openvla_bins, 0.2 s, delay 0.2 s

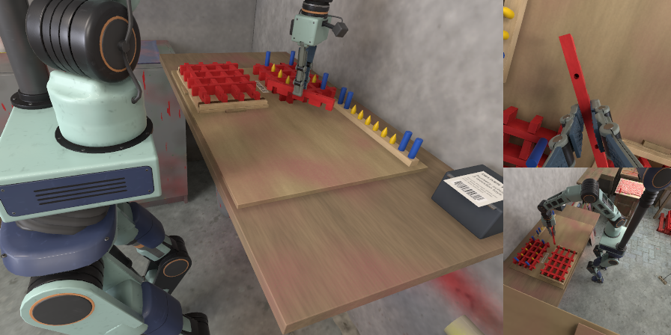R 134 -221 854, -9 80 59, -53 46 -71, 13. Base. Camera 1273, 10 -80 -59

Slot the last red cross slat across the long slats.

106 124 129 130 105 111 0 128 128 128
